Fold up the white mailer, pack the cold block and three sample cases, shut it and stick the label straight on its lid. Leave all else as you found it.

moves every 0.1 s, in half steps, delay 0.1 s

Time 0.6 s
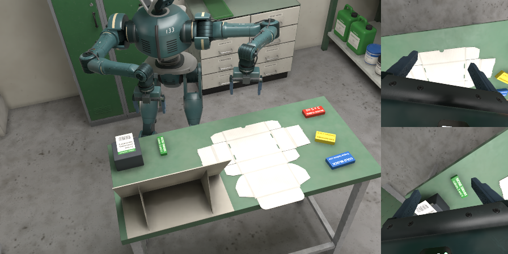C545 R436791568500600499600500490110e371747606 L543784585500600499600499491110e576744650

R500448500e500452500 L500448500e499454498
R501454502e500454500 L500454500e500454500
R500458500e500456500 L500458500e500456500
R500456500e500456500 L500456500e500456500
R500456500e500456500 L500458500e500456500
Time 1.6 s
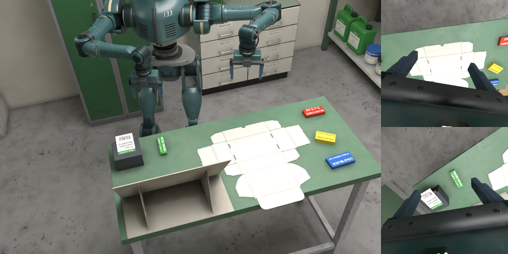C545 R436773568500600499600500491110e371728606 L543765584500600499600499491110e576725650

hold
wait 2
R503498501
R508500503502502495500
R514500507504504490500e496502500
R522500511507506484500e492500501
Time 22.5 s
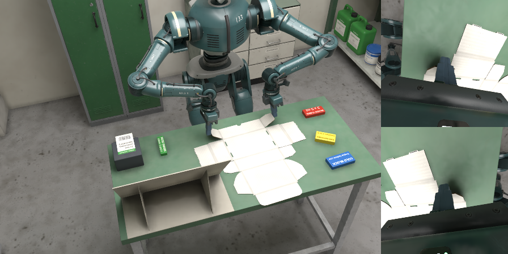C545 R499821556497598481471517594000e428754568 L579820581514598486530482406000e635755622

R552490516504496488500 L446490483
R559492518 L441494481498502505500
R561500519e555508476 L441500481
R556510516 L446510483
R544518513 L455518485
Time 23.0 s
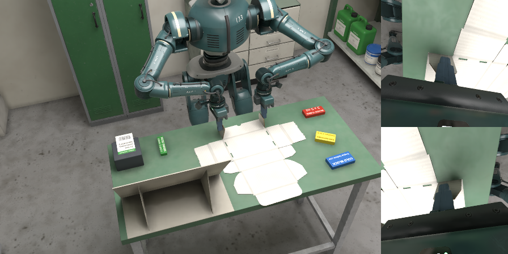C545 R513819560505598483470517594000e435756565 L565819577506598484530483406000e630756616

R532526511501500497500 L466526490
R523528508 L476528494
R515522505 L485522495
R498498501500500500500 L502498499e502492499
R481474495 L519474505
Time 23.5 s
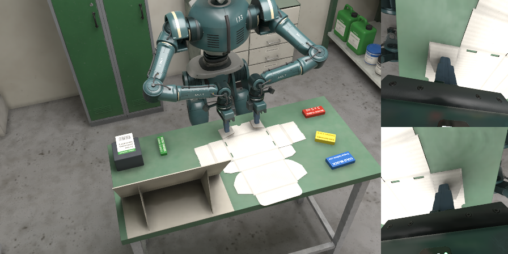C545 R520825562505598484470517594000e443760564 L558824574505598484530483406000e623761611

R460466486 L539466512
R445472481 L554472517
R441476476 L560478515
R448480473 L559480507
R468486459 L552484484
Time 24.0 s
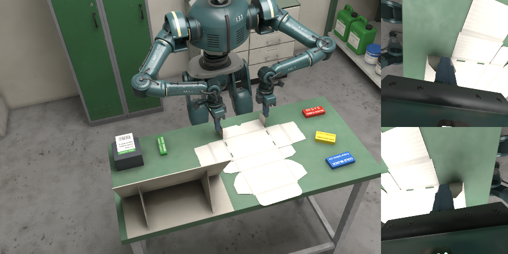C545 R507817557506598484471517594000e429754568 L571816578505598483530482406000e634754620

R490490442 L544490459
R502492419 L544492433
R506490403 L550490415
R507488394498500501500e528484483 L554488408
R508488391 L554488408e490484480
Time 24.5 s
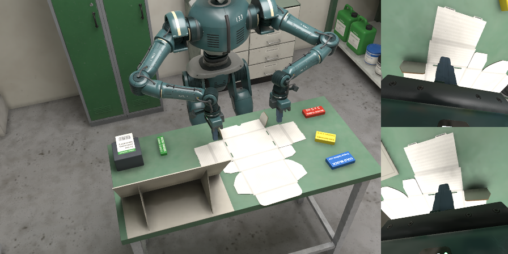C545 R506814538505599484471517594000e430751566 L583814563505599484530483406000e635751621

R507490398 L553488412e487484477
R507490409 L548490421498500501500e484488476
R504492429 L536492438
R502494450 L524496458
R500498474 L513498478
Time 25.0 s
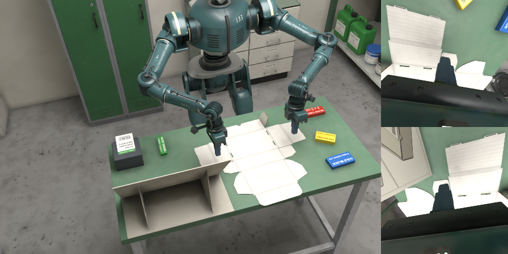C545 R508812515505599484470517594000e439749562 L595811543505599484530483406000e632748615

L503498492
hold
R501500502
R500504500 L502504499499500498500
R500520496497502510500 L505520496502498488500
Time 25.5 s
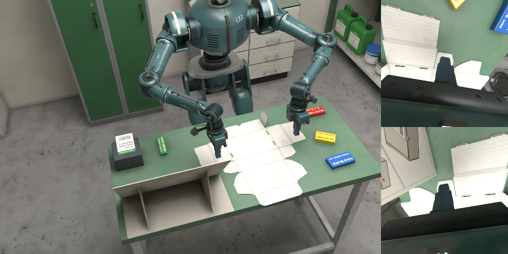C545 R508811513505598483470518594000e441749561 L596811541505599484530483406000e631748614

R502540488493504520500 L507540491507496480500
R502556484491506527500 L509556486509496473500
R502560484490506530500 L511560485510496470500
R503550490494504522500 L506550489506496478500
R500536496496502510500 L502536495502498488500
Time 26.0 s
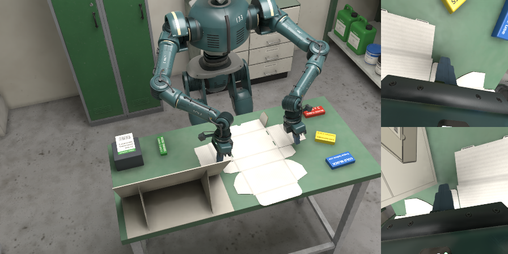C545 R508823510485596477471517594000e452753560 L598823538525596491529483406000e622752607

R499528498 L500528500
R500524500 L498524501
R508516503 L490514497
R517510506 L483508494
R527510509 L473508491
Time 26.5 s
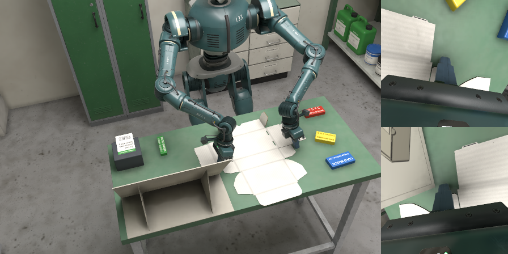C545 R508828509481595476471518594000e456756560 L598828538529595491529482406000e618755605

R532508511e525500497 L468508489
R528504510 L475502493
R527498509 L477496492
R527490509 L477488492
R527482509503496492500 L475480493
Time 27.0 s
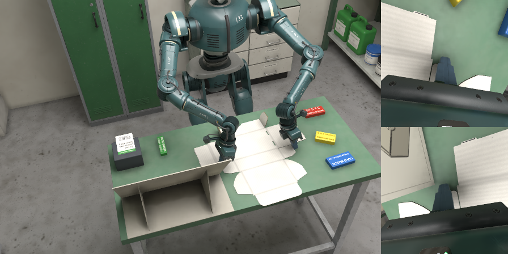C545 R510828510479595476472518594000e459755560 L597828537531595493530483406000e615755603

R526476511504496488500 L474476493496504512500
R528476510505494481500 L474478493495506519500
R530478512510494472500 L472478494492508529500
R533478513512492465500 L467478492488508535500
R543482515510492466500 L457482489489506532500e522496517
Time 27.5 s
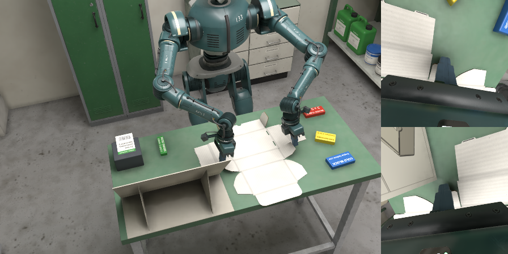C545 R511821510493598480472517594000e453753560 L595821536517598487530482406000e621753607

R552488518507492474500 L447488487493506526500
R546486512504498488500 L455484484
R554488517 L445488485
R559498518 L442498484
R554510517 L446510483
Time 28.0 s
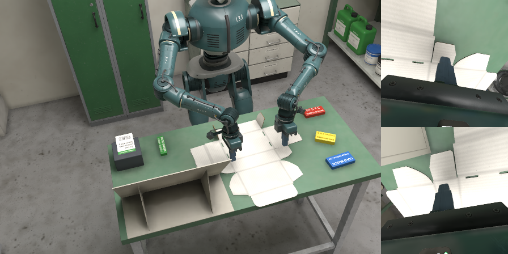C545 R525819515505598483471517594000e455754560 L582818533506599484529483406000e619753605

R545520515 L455520485
R532526511 L468526489
R522528506 L478528494
R512522504 L486522497
R497496499e497492497 L503498503
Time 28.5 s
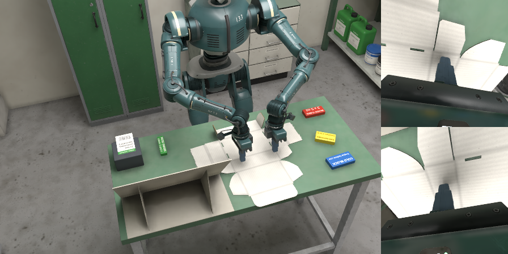C545 R534825518505598483471517594000e465757560 L572824530505599484529483406000e610756600

R478472494e475476493 L522472506
R458464487e459478495 L544464513e542476518
R441470482 L559470518e552474527
R437470478 L563470518
R442466480 L558468516
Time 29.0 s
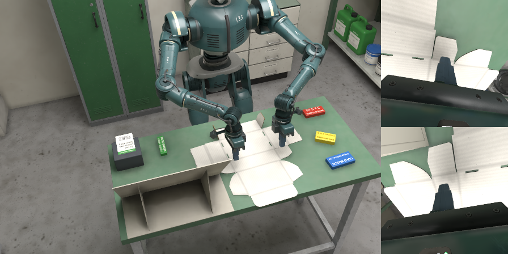C545 R523817514505598483471517594000e455753559 L583817533506598484529483406000e619751605

R458462487 L541462512
R475464493 L525462507
R490476497 L510476503
L504492500
R500500500
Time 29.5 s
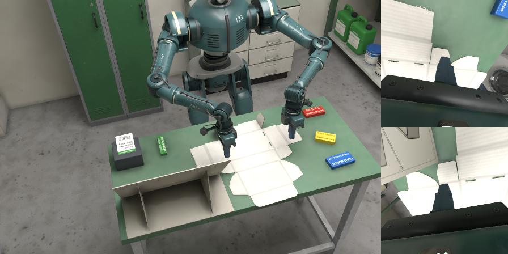C545 R517810512505598483471517594000e449749559 L590810535505599484529483406000e624748608

hold
R497502499 L500502500
R488514496499502507500 L505516502501498493500
R474530493496502512500 L510532504503498486500
R460546490493504520500 L515548505506496478500
R447554487493506525500 L519556505509496475500
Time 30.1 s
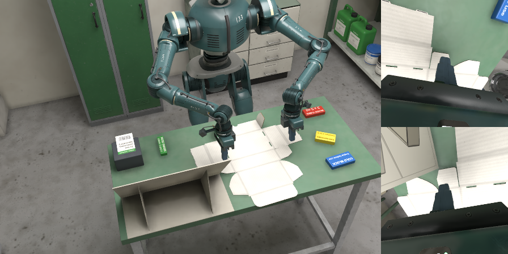C545 R513814511499598482471517594000e450750560 L591814536512598485529482406000e623749607

R452552487493506525500 L515552505506496478500
R461542490495504519500e509506501 L512542504504498483500
R479534496496502510500 L507532501503498490500
R490526497 L503524501
R496524500501500502500 L501522502499500498500
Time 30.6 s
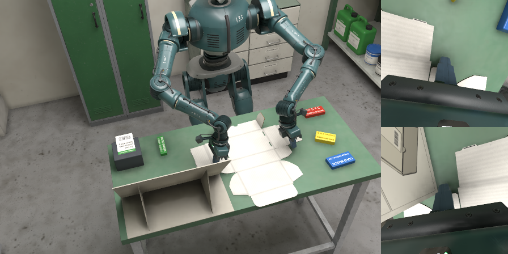C545 R503827509482596477472518594000e452754560 L594826537528596491529483406000e616754603

R500520500 L498518501
R510514503 L490512497
R519510505 L481508495
R530510510 L471508492
R534508510 L468508491
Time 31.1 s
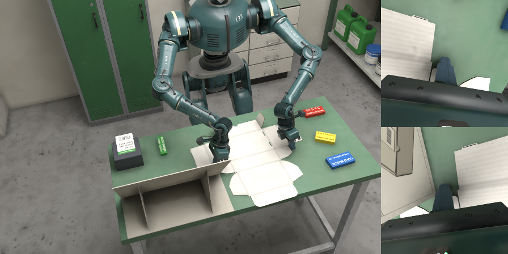C545 R504828509480595477472517594000e454755560 L593828536530595491529482406000e614755602

R525504509 L475502493
R525498507 L477496492
R525490507 L477488492
R525482509 L476482494
R525478509502496488500 L476480494498504512500
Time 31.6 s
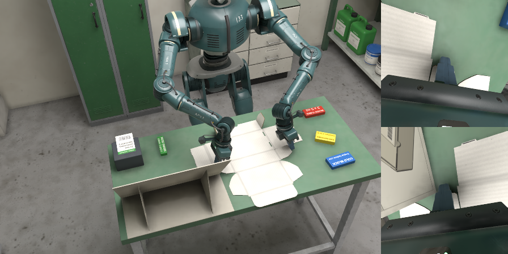C545 R505826509479595477472517595000e455754560 L592826536531595492530482406000e613755601

R525480509505496481500 L476480494497504519500
R525480509509494473500 L474480495491506527500e530490516
R527482509511492468500 L472480494490508534500
R535484512510492470500 L465482493491506532500
R545486515506494478500 L454486488494504522500
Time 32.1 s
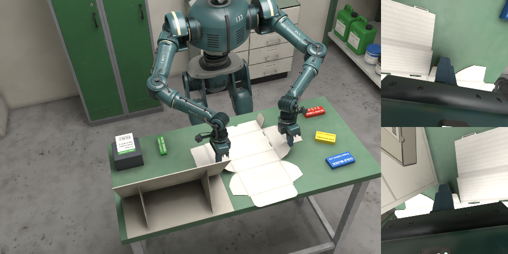C545 R508821510497598481472517594000e449753560 L589821535513598486529483406000e619752604

R558490520504496488500 L442492484496504512500
R562496520e536494492 L437496482
R562502520501500497500 L439500483
R559508518 L444508484
R546520514 L454520486
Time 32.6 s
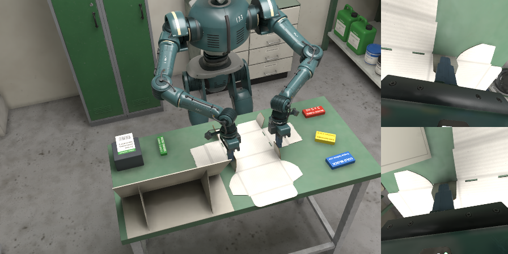C545 R522819514505598483472518594000e453753560 L575819531506598483529482406000e614753601

R534526510 L466526490
R522528506 L478526494
R515520505 L486520497
R497498499 L503498501
R478474494 L521474504
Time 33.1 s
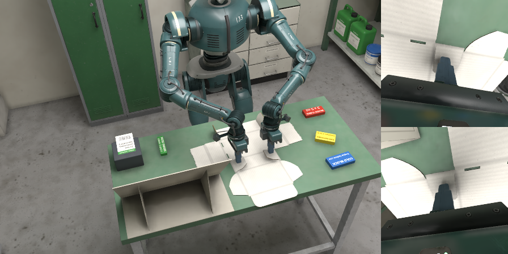C545 R529824516505598483471518594000e461756560 L568824529506598483529483406000e607756598

R455466485 L543466511e540476514
R443470482 L559470518
R439470481 L563470518
R441464482 L559466518501500502500
R458462487 L542462513
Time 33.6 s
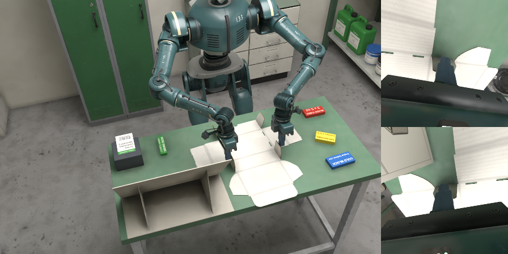C545 R516816513505598483472518594000e451752560 L581816532505598483529482406000e617752603

R475464493 L525464507
R490476497 L510478503
L504492500
hold
hold
